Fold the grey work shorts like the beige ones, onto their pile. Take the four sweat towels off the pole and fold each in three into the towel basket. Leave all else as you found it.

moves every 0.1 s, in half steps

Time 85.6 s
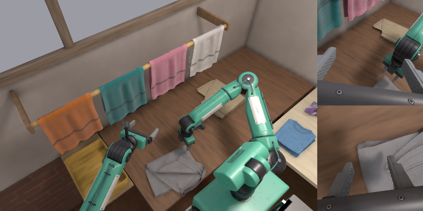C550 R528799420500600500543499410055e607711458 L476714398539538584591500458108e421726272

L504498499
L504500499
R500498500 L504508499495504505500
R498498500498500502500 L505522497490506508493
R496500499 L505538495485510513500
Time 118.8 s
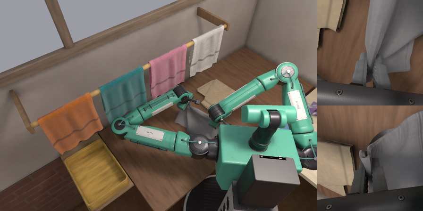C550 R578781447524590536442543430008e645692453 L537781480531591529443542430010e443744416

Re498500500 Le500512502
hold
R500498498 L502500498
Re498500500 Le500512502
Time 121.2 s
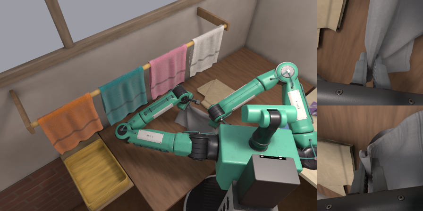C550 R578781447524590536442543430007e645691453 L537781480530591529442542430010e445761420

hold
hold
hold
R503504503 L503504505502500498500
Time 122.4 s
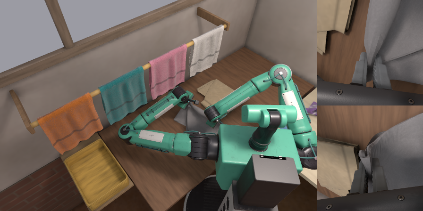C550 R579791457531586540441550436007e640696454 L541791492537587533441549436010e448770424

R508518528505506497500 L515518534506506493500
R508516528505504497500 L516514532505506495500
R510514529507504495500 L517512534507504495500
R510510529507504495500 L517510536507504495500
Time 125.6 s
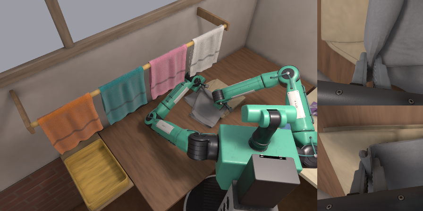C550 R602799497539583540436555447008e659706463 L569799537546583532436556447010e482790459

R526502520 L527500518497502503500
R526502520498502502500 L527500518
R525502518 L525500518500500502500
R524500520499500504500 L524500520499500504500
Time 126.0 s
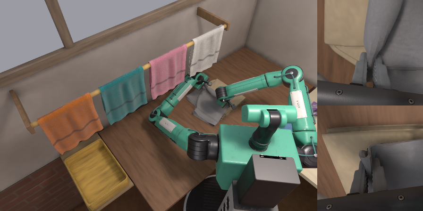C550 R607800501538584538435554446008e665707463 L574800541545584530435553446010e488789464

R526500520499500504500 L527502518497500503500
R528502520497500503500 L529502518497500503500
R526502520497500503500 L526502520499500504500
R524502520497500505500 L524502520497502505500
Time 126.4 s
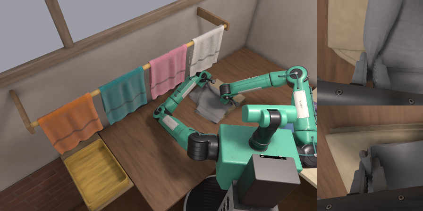C550 R612801506535587536433550444008e671709463 L579801545542586528433550445010e495788469

R525502518496500507500 L525502518494502507500
R527504518494502511500 L527504518494500511500
R525504518491502512500 L527504518493500513500
R526504520491500512500 L527504518491500512500
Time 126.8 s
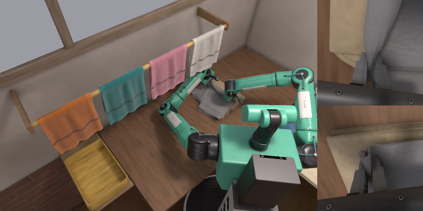C550 R617802510529591530430541442008e679711463 L585802550535591522429541443010e504785474

R524504520492500510500 L527502518491500512500
R525506518492500510500 L525504518491502512500
R525506516491502512500 L523504517491502512500
R523506515491502512500 L523504517491500512500
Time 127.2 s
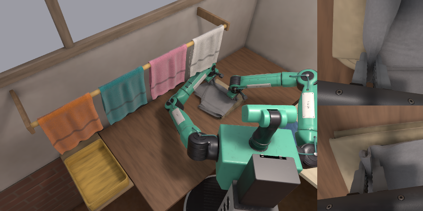C550 R622803515521595524426531440008e687715463 L589804554528595515426531440010e514780480

R521504515491500512500 L521502515491500512500
R518504512489500512500 L518504512491500512500
R516504510489500512500 L516504510491500512500
R514506509489500514500e523520499 L514504509491500514500
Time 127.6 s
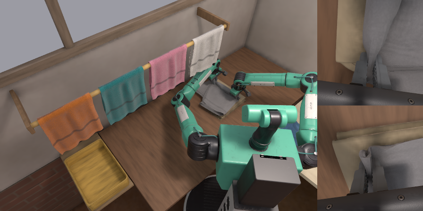C550 R625804517512598516424519438008e694719463 L593805557519598508424519438010e524775483

R514506509491500514500 L514502509491500514500
R514504509491502514500 L512504509489500514500
R514506509489502514500 L512504509489500514500
R512506509489500514500 L513504507489500514500
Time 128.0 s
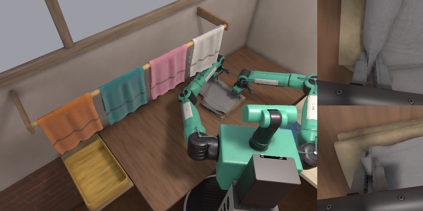C550 R628805519501600508422506437008e699723462 L596805559509600499422506437010e535769486

R511506506489500512500 L511506506491500514500
R511506504489500512500 L509506506491500514500
R511506504489500512500 L507506504491500514500
R507506504492500510500 L505504503491500512500
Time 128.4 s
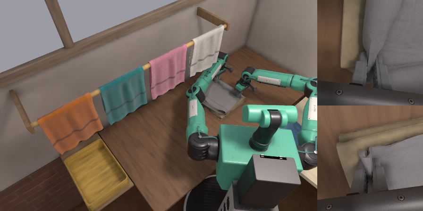C550 R629805521491600500423493437008e703728461 L597806560498600492422493438010e547762487

R506506501492500507500 L504506501494500509500
R504504501
hold
hold
hold
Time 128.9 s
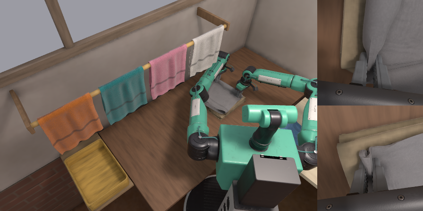C550 R629806521488599498423489437008e704730461 L597806560495599490422489438010e553760487

hold
R502502500 L500502498
R502500500503502497500 L500500500500500498500
R502496500 L500498500501498496500
R502496500501500496540 L500496498501498496540
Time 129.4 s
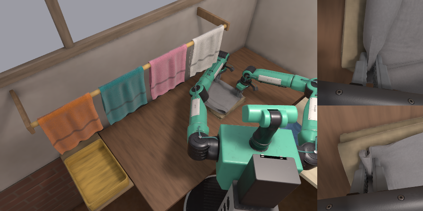C550 R630805521489599498423491437008e704729461 L597805561496599490423491437010e552760487

R502496500501500496540 L502498500503500497500
R502496500503500495533 L502498500503500497500
L502494498503500497500
R502494498503500497540 L502494498503500495540
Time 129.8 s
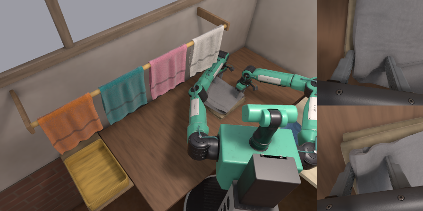C550 R630805521492600500422494437060e703728461 L598805561499600491422494437061e551760487

R504496501503500497540 L502496498503500495540
R502498502503500497539 L502498498503500497538
R502498500503500497500 L502498498502500498500
R502498500503500497500 L502498498502500498500
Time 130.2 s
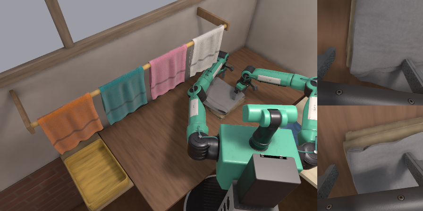C550 R631805522495600502422497437110e702727461 L599805562501600493422496437109e549761487

R502498500503500497500 L500496498503500497500
R502498500503500497500 L500496500503500497500
L500498500503500497500
R502496500502500498500 L502498498
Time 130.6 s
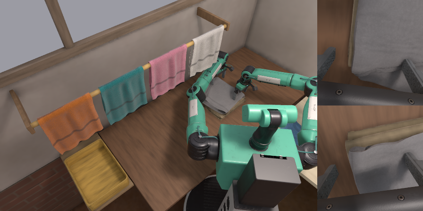C550 R631805523496600503422499437110e702727461 L599805562503600495422499437109e548762487

R502498500502500498500 L502498498
R500498498
hold
hold
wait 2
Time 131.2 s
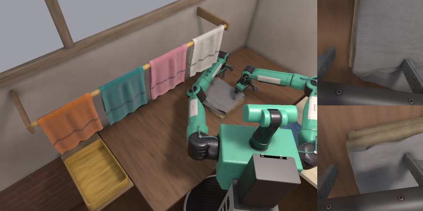C550 R632804523497600504422500437110e702726461 L600804562503600495422499437109e548762487

L497498495
hold
hold
hold
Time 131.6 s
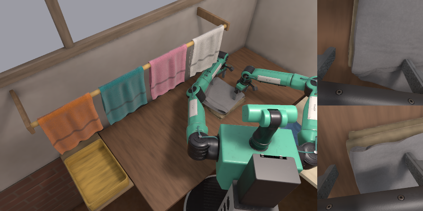C550 R632804523497600504422500437110e702726461 L599804562503600495422499437109e548762487

R499492496500494500500 L499496496503500497500
R499482494500486498500 L499492496503500495500
R499472494498476498500 L499490494506500493500
R500468492498470498500 L499490494508500493500
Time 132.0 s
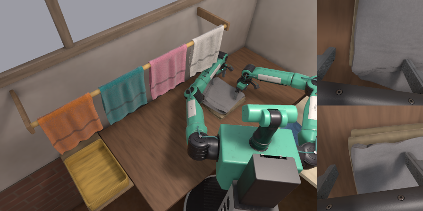C550 R632800522498600503431500427110e702725461 L599803562507600499422505437109e544764487

R498466491498466498500 L497490493508500491500
R498466489498466498500 L500488492506500491500
R498464489498466498500 L500490492506500491500
R500466490498466498500 L500490492506500491500
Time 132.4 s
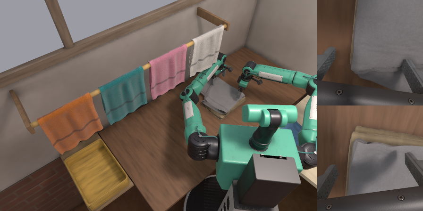C550 R631793520499600502452501412110e703723460 L599802561513599504423513438109e538767486

R498466491498466498500 L497490493508498491500
R496468489498466498500 L498492491508500491500
R496468489498466498500e494488499 L498494491506500491500
R498468489498466498500e494488499 L498494491506500493500
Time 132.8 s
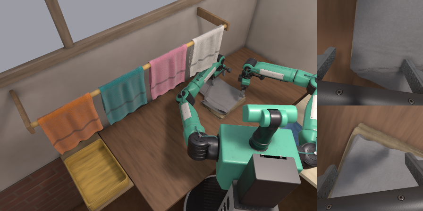C550 R631787518500600500475500403110e703720459 L599800559519598509424520438109e532770485

R498466491500468500500e496490499 L496492491506500493500
R496468491500468500500 L496494489503500495500
R496468489500466500500 L496496489503500495500
R496470489500466500500 L496496491503500495500
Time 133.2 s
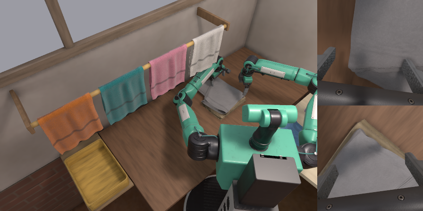C550 R630780517500600500500500400110e703718458 L598799558523597512425526439109e527773484

R496468489500466500500 L496494491503500495500
R496470489500466500500 L496494489503500495500
R496470489500466500500 L494496489505500495500
R494470489500468500500 L494496489
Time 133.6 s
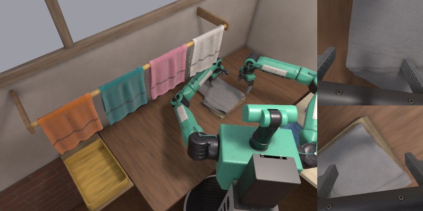C550 R629774515500600500525500403110e703716458 L597799556526595515426530440109e523775483

R494470489500468500500 L494496489503500497500
R494470489500466500500 L494496489503500495500
R494470489500466500500 L494496489505500495500
R495472487500466498500 L494496489505500495500
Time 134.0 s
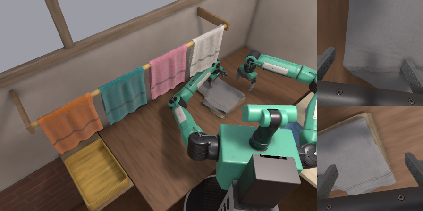C550 R628768513500600500548500412110e703715457 L596798554529594518427534440109e519778482

R495472487500466498500 L494494489503500495500
R494472489500466500500 L494496489503500495500
R494470489498466500500e494490499 L492496488503500495500
R494470489500468500500 L493496486503500497500
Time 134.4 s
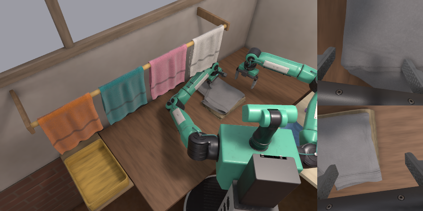C550 R627762511500600500569500427110e703713457 L594798552533592520429538441109e515780480

R493470486500466500500 L493494486503500495500
R495474487500466500500 L493496486505500495500
R494474489500466500500 L490498488505500495500
R492472488500466500500 L490496488503500497500
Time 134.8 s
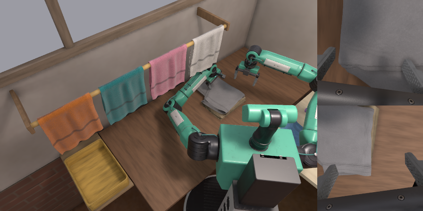C550 R625757508500600500585500447110e702711456 L592797549536590523430543442109e511782478

R493472486500466500500 L493496486503502495500
R493472486500466500500 L493496484503502495500
R493474486500466500500 L491498486503500495500
R491474486500466500500 L491496486505500495500
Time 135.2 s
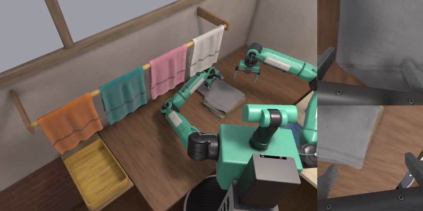C550 R623751506500600500595500470110e701710456 L591797547540588525432547444109e507785475

R491476486500468500500 L489498485505500497500
R493476486500468500500 L491498486503500497500
R494480489500474500500 L494496489503500497500
R496484491500480500500 L494498491503500497500
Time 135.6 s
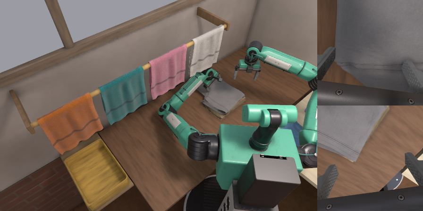C550 R622747504500600500600500491110e700709456 L589797544542587528433550445109e503786473

hold
R501496496500496500500
hold
hold
hold
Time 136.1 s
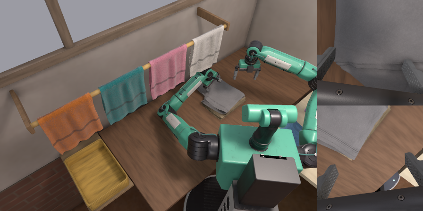C550 R622746503500600500600500494110e700709456 L588797544542586528433551446109e502787472

hold
hold
L502498498
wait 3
L501496496500500500487
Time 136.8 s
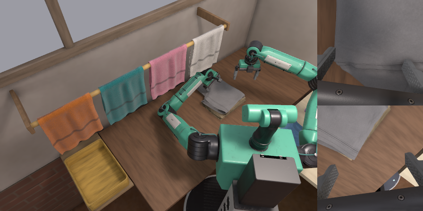C550 R622746503500600500600500494110e700709456 L589797544542586528433551446109e502787472

L502496492500500500461
L503494486500500498500
L501494484502500498464
L502494482502500498500
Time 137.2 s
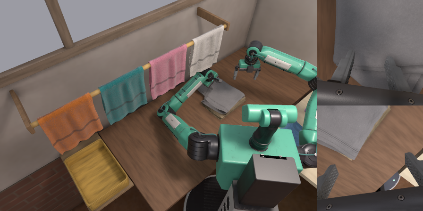C550 R622746503500600500600500494110e700709456 L589796542543586529434552446044e501787472

L502496482502500498481
L503496484500500498500
L502496490500500498500
hold
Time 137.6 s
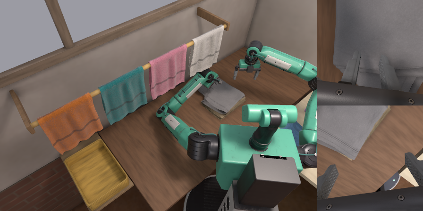C550 R622746503500600500600500494110e700709456 L589796539544585529434553446030e500788471

L501498496
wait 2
B499500501
B493497508
B480492522
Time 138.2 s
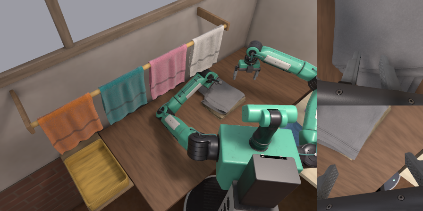C550 R621747503500600500600500495110e700709456 L588796538544585529435553446030e499788469

B466487537
B455482550
B449478557
B446477561
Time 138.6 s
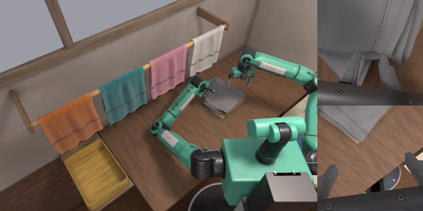C550 R606746485500600500600500509110e691709451 L569795516540585536443553437030e491788436

B447478560
B452480554
B460484545
R502498498 B474490530
